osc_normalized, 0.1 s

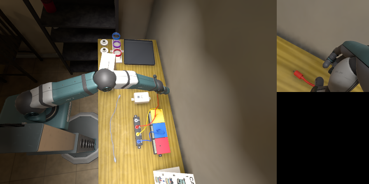R 255 -704 893, 19 11 -98, -5 -99 -12, 15, tips 18 26 106, 17 68 108, 6 43 74. Base. Camera -141 -382 1818, 39 -14 -91, -4 -99 14

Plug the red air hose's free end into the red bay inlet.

[-0.004, 0.009, -0.066, -0.047, -0.026, -0.021, 0.69, 0.000, 0.000, 0.000, 0.000, 0.000, 0.000, 0.000, 0.000, 0.000, 0.000, 0.000, 0.000]
